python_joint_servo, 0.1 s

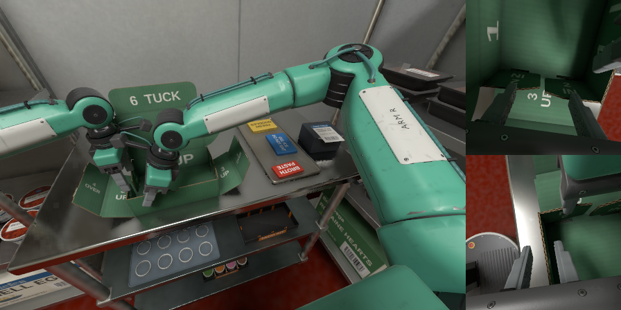R joints 109 20 -106 109 107 -48 -5, 489 90 75, 1 47 -88, 100 -2 0, 30. L joints 99 37 -92 103 98 -92 -26, 570 144 83, 0 -1 -100, -100 3 0, 70. Torso joints 568. Base. Head -18 40. Camera 134 -25 469, 73 -24 -64, -31 -95 0
right.servo_j([1.900, 0.341, -1.850, 1.901, 1.862, -0.830, -0.092])
right.gripper.move(0.030)
left.servo_j([1.724, 0.644, -1.600, 1.794, 1.707, -1.597, -0.446])
left.gripper.move(0.070)
torso.move(0.568)
base.move(0.000, 0.000, 0.000)
head.move(-0.313, 0.698)

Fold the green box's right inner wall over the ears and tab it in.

right.servo_j([1.963, 0.386, -1.828, 1.897, 1.945, -0.897, -0.014])
left.servo_j([1.708, 0.642, -1.611, 1.795, 1.693, -1.581, -0.442])
left.gripper.move(0.071)
